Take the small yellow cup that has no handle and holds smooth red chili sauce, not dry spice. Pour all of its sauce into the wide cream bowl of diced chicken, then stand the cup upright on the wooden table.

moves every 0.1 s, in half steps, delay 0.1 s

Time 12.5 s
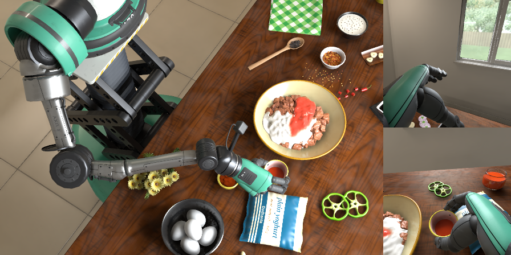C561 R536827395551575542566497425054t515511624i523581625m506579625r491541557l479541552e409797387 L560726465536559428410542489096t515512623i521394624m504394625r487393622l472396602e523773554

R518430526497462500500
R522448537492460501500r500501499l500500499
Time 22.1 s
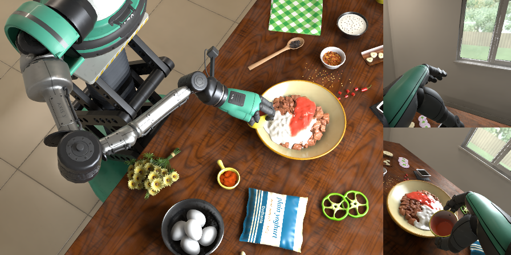C561 R523812431532594511591473470054t515511624i524581625m506579625r490543556l478542551e423761376 L560726465536559428410542489096t515512623i521394624m504394625r487393622l472396602e523773554

R448506508538506499500
R453514509537506501500
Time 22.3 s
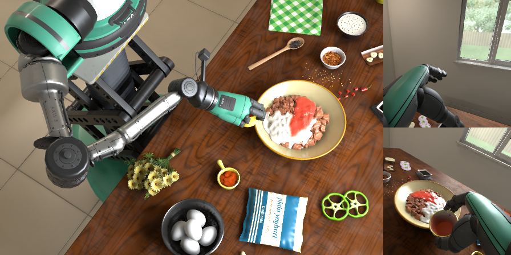C561 R517813432533591524591477464054t515511624i524581625m506579625r490543556l478542551e416764374 L560726465536559428410542489096t515512623i521394624m504394625r487393622l472396602e523773554

R458530508539504502500
R465544506539504502500
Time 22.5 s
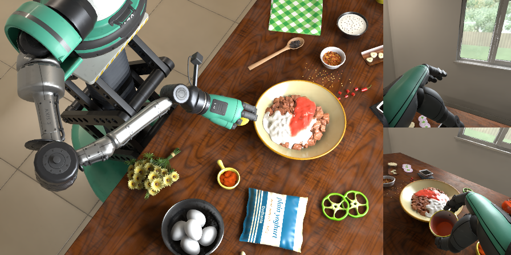C561 R512815434533588535590483459054t514511624i524581625m506579625r490543556l478542551e410766372 L560726465536559428410542489096t515512623i521394624m504394625r487393622l472396602e524773554

R472554504538504504500
R480564502530502503500
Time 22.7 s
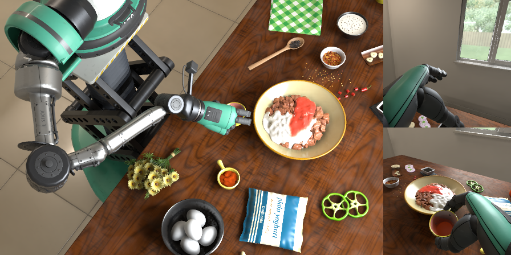C561 R509819435533582547589489456054t514511624i524581625m506579625r490543556l478542551e404769372 L560726465536559428410542489096t515512623i521394624m504394625r487393622l472396602e524773554

R487568500523500503500
R493560499513500500500
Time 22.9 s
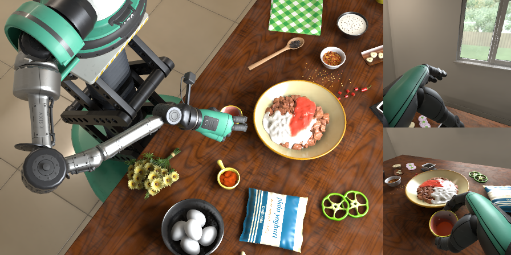C561 R507826435532577555589495455054t514511624i524581625m506579625r490543556l478542551e401772372 L560726465536560428410542489096t515512623i521394624m504394625r487393622l472396602e524773554

R497548500t502515499m499493499
R500534500500500500500
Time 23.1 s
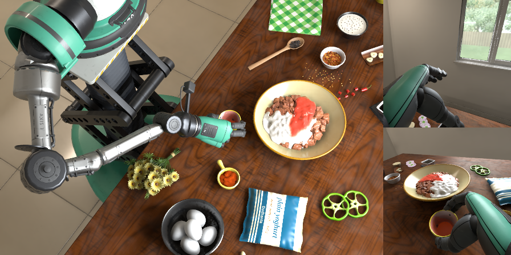C561 R506832435532575558589497455054t514511624i524582625m506579625r490543556l478542551e400775373 L560726465536560428410542489096t515512623i521394624m504394625r487393622l472396602e524773554

R500522500e497520508
R500512500
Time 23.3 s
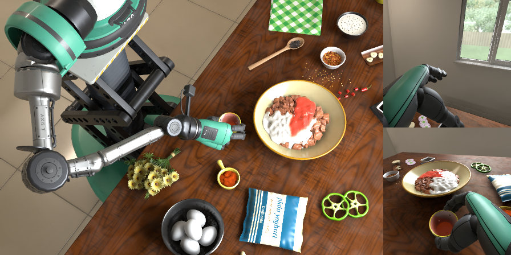C561 R507835435532575558589497455054t515511624i524582625m506579625r490543556l478542551e400777374 L560726465536560428410542489096t515512623i521394624m504394625r487393622l472396602e524773554

hold
hold
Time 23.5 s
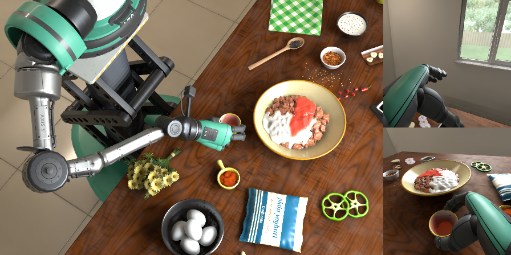C561 R507836435532575558589497455054t516511624i524582625m506578625r490543556l478542551e399779375 L560726465536559428410542489096t515512623i521394624m504394625r487393622l472396602e523773554

hold
hold
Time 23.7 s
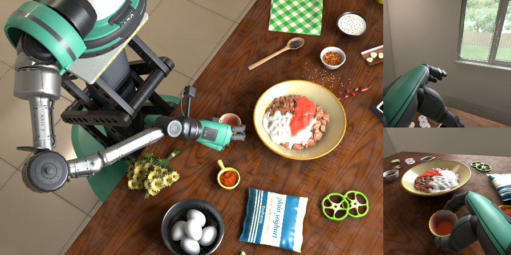C561 R507836435532575558589497455054t516511624i524582625m506578625r490543556l478542551e399779375 L560726465536559428410542489096t515512623i521394624m504394625r487393622l472396602e523773554

Rt500513499i500493500m500494499
Rt500505500i500497500m500498500
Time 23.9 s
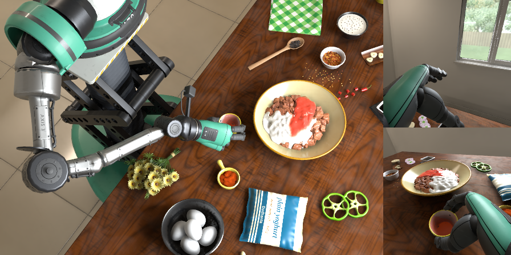C561 R507836435532575558589497455054t516511624i524582625m506578625r490543556l478542551e399779375 L560726465536559428410542489096t515512623i521394624m504394625r487393622l472396602e523773554

Rt500499500i500501500m500501500e496506502
Rt500499500m500501500
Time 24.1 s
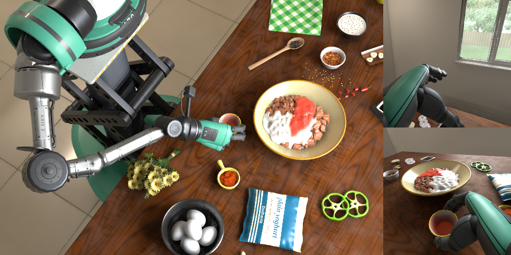C561 R507836435532575558589497455055t516510624i524582625m506579625r490543556l478542551e399779375 L560726465536559428410542489096t515512623i521394624m504394625r487393622l472396602e523773554

R500500500t500498500i500502500m500502500
Rt500498500i500502500m500502500
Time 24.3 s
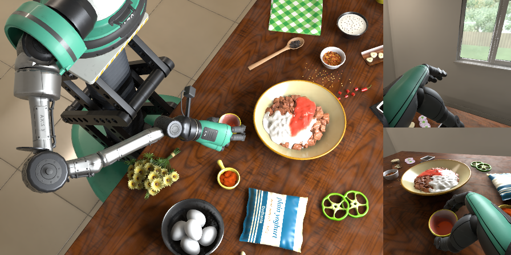C561 R507836435532575558589497455057t516509624i524583625m506580625r490543556l478542551e399780375 L560726465536560428410542489096t515512623i521394624m504394625r487393622l472396602e523773554

Rt500496500i500504500m500505500
Rt500492500i500508500m500511500r500500503l500499501
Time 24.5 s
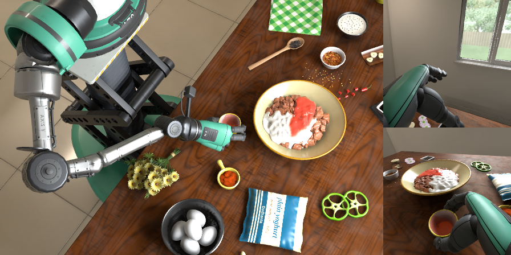C561 R507836435532575558589497455060t516508624i524584625m506581625r490543556l478542551e399780375 L560726465536560428410542489096t515512623i521394624m504394625r487393622l472396602e523773554

Rt499494500r500499504l501498505
Rr500496505l500499504
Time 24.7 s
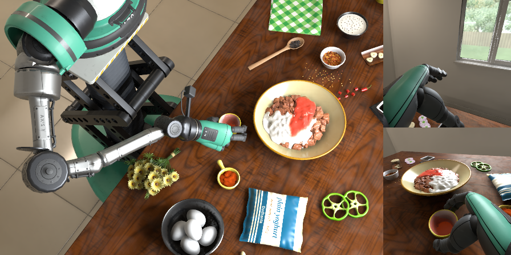C561 R507836435532575558589497455071t516503625i524590626m506588626r490543558l478541551e399780375 L560726465536559428410542489096t515512623i521394624m504394625r487393622l472396602e523773554

Rr500498505l501499506
R496488492m501501500r500500504e488498499
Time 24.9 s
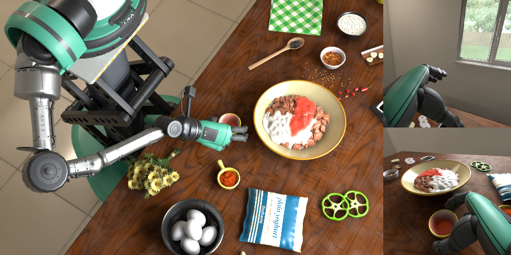C561 R507836435532575558589497455075t515501624i524592625m506591625r490540561l478540555e399780375 L560726465536559428410542489096t515512623i521394624m504394625r487393622l472396602e523773554

R491474483r500501503l501499504
R482456471505500496500t500501500r500500502l500500502
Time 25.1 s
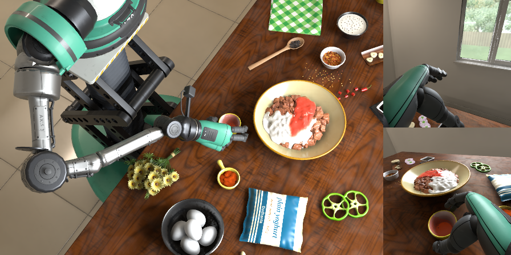C561 R506835434532575558589497455076t515501624i524592625m506592625r490541564l479539558e398780375 L560726465536560428410542489096t515512623i521394624m504394625r487393622l472396602e523773554

R477438462515500491500l500500501
R476426456523500487500r500500501
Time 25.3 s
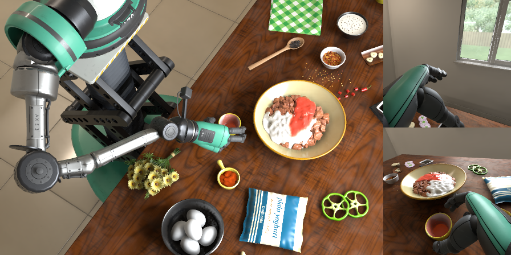C561 R504830431533573559589497455075t515501624i524592625m507592625r490541565l479539559e395777374 L560726465536559428410542489096t515512623i521394624m504394625r487393622l472396602e523773554

R474422455527500485500r500500501
R478426460523500487500
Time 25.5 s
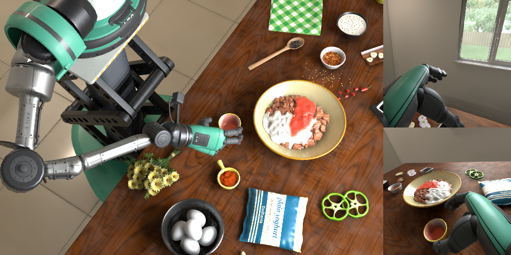C561 R502821426536566565589496454075t515502624i524592625m507592625r490541565l479539559e389772373 L560726465536559428410542489096t515512623i521394624m504394625r487393622l472396602e523773554

R482436468517500491500
R490458480
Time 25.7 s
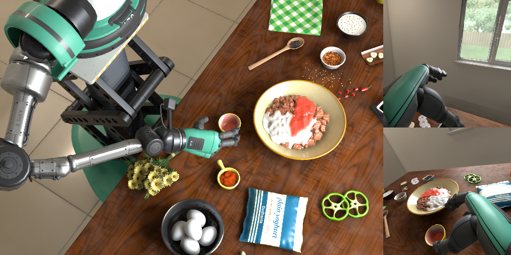C561 R500814423539560570589496454075t515502624i524592625m507592625r490540566l479539559e383766372 L560726465536559428410542489096t515512623i521394624m504394625r487393622l472396602e523773554

hold
hold
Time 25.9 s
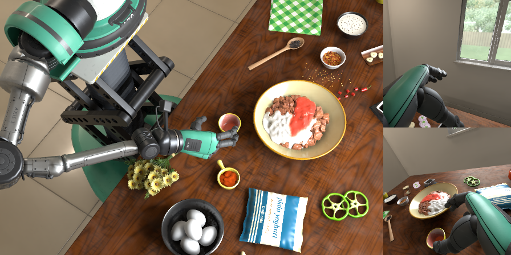C561 R499810421540557571589496454075t515502624i524592625m507592625r490540566l479539559e380762372 L560726465536559428410542489096t515512623i521394624m504394625r487393622l472396602e523773554

hold
R499500502
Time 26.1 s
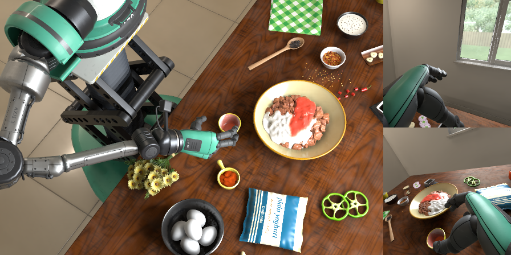C561 R499810421540557572589496454075t515502624i524592625m507592625r490540566l479539559e380762372 L560726465536560428410542489096t515512623i521394624m504394625r487393622l472396602e523773554

hold
hold
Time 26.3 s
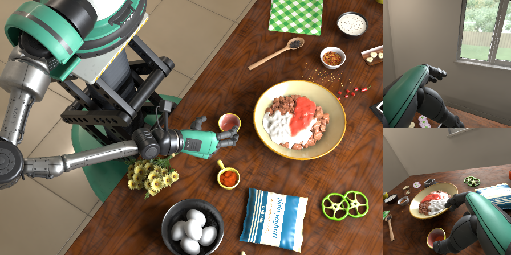C561 R499810421540557572589496454075t515502624i524592625m507592625r490540566l479539559e380762372 L560726465536560428410542489096t515512623i521394624m504394625r487393622l472396602e523773554

hold
hold
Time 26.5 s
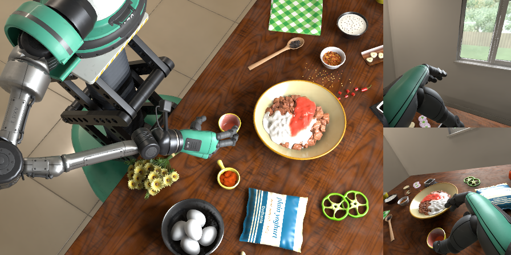C561 R499810421540557572589496454075t515502624i524592625m507592625r490540566l479539559e380762372 L560726465536559428410542489096t515512623i521394624m504394625r487393622l472396602e523773554

hold
hold
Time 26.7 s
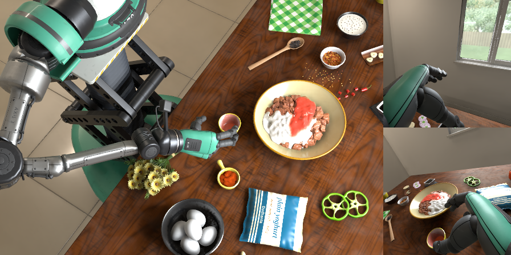C561 R499810421540557572589496454075t515502624i524592625m507592625r490540566l479539559e380762372 L560726465536559428410542489096t515512623i521394624m504394625r487393622l472396602e523773554

hold
hold
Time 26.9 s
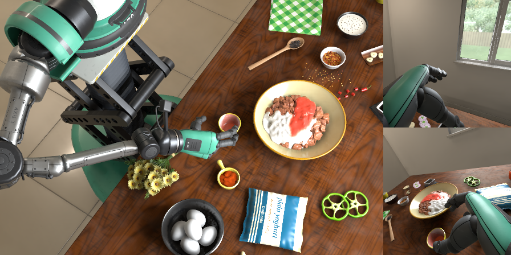C561 R499810421540557572589496454075t515502624i524592625m507592625r490540566l479539559e380762372 L560726465536559428410542489096t515512623i521394624m504394625r487393622l472396602e523773554

hold
hold
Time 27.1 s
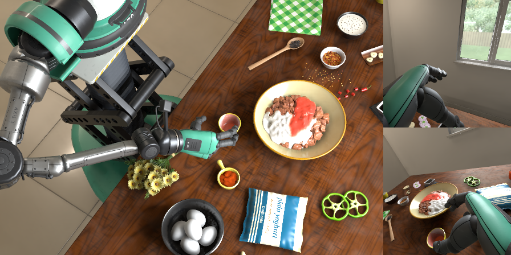C561 R499810421540557572589496454075t515502624i524592625m507592625r490540566l479539559e380762372 L560726465536559428410542489096t515512623i521394624m504394625r487393622l472396602e523773554

hold
hold
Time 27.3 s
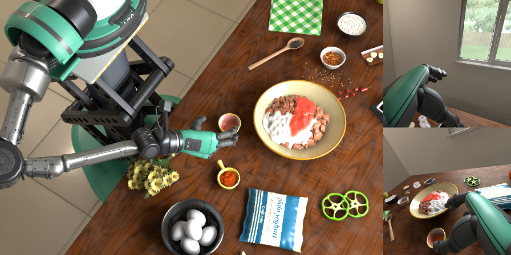C561 R499810421540557572589496454075t515502624i524592625m507592625r490540566l479539559e380762372 L560726465536559428410542489096t515512623i521394624m504394625r487393622l472396602e523773554

done
